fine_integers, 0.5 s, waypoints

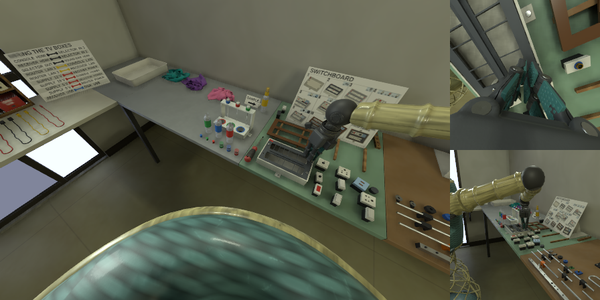R 630 -212 65, 0 0 -100, 59 -81 0, 8. Base. Camera 123 23 601, 60 20 -77, 31 -95 0
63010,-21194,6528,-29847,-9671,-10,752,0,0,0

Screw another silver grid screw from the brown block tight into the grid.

62961,-21248,5924,-29849,-9677,-5,1,-4,0,-3
